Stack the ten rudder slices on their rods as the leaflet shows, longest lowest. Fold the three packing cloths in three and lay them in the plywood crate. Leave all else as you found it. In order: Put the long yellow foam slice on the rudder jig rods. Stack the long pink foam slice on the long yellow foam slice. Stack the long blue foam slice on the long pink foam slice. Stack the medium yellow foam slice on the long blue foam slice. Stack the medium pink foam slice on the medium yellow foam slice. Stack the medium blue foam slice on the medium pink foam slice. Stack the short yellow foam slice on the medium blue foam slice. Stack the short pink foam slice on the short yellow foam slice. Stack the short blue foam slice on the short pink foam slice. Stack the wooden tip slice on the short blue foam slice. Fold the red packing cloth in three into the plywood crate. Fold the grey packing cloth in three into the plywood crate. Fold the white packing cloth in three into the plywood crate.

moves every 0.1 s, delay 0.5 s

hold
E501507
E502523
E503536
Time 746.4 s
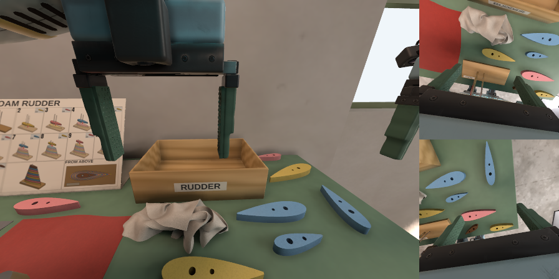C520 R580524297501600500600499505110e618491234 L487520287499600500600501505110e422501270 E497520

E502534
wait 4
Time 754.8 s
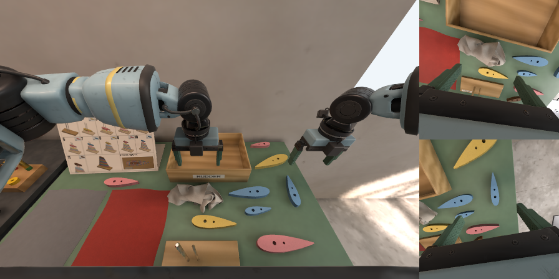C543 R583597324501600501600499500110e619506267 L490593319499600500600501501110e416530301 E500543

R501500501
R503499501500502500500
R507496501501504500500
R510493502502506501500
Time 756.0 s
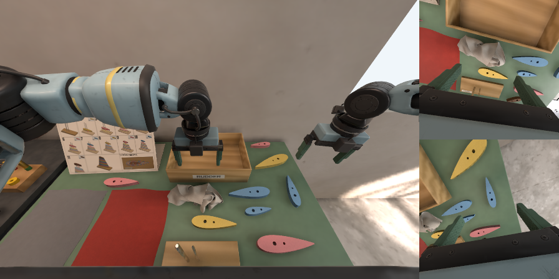C543 R591592326499600505598502482110e624506260 L490593318499600500600501501110e416530300 E500543

R530487498504522507500e513506474
R530489497504523508500e514511474
R528492495503523509500
R527492495503523510500
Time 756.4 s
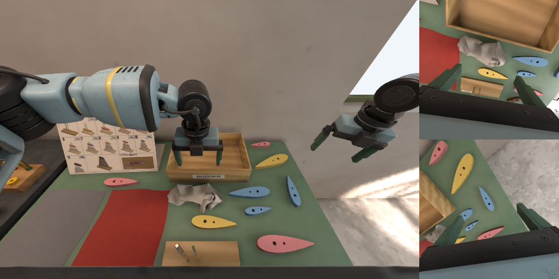C543 R603586326496599511590508457110e630508251 L490593318499600500600501501110e416530300 E500543

R525495495502524512500
R522499495501524513500
R518502496501523515500e513529481
R513504498501522516500e512533484
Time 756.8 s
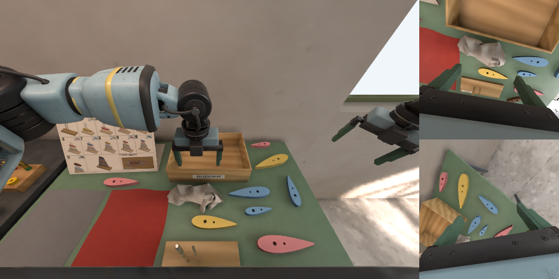C543 R616581324489598519569521431110e636512239 L490593318499600500600501501110e416530300 E500543

R509506500499521517500e510535489
R504508502498520518500e508536494
R499509506498518518500e506536498
R495513508497515518500e504536503 Le500499500
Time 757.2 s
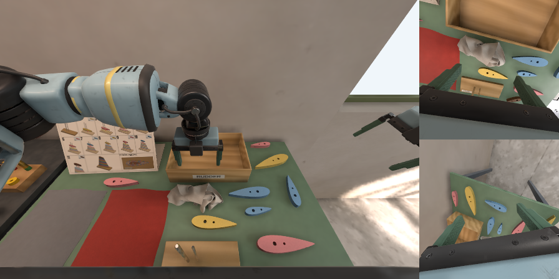C543 R625580322478594528535534413110e642523230 L490593318499600500600501501110e416530300 E500543

R492517510496512516500
R490524511495508513500e499536513
R489529513494504509500e497534518 Le500501500
R485534515494499506500e494533524
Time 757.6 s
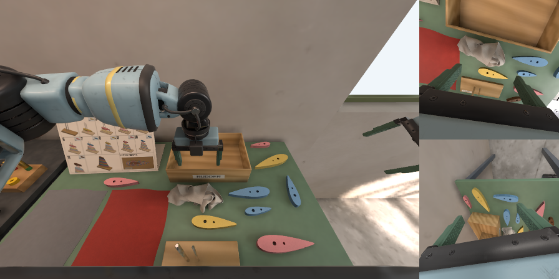C543 R628584324463586535498536407110e645538227 L490593319499600500600501501110e416530300 E500543

R481538515494496503500e492531527
R478531517496494501500e491522528
R473531517495493499500e488520532
R471526519495492498500e486515535
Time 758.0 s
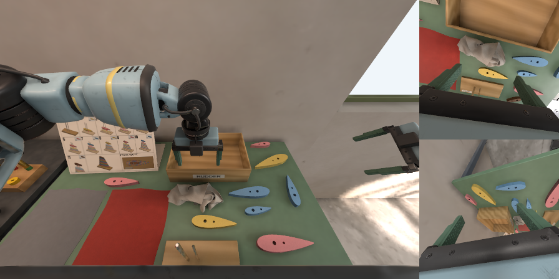C543 R624594329451580535479527406110e645554233 L490593319500600500600500501110e416530301 E500543

R470521520496491496500e485509536
R470519519496490494500e483507536
R471513519496490493500e482502535
R474509519497490492500e481497534
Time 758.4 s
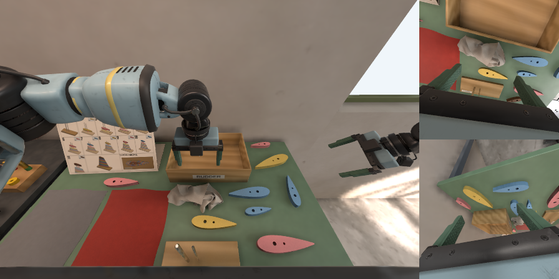C543 R614608335447581523486519403110e641564245 L490593318499600500600501501110e416530300 E500543

R477506518498490490500e481493532
R480502517499491489500e482490530
R483499517499491489500e481488528
R486497516499491489500e481487527
